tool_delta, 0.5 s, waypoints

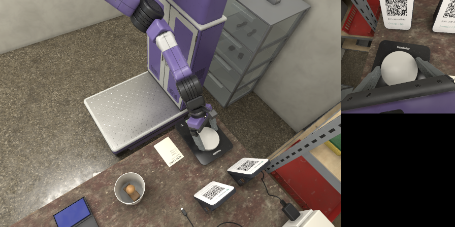R 223 781 365, 43 86 -29, -56 0 -83, 102. Camera 823, 7 85 52, 100 -8 0

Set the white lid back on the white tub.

R505560439493503509496
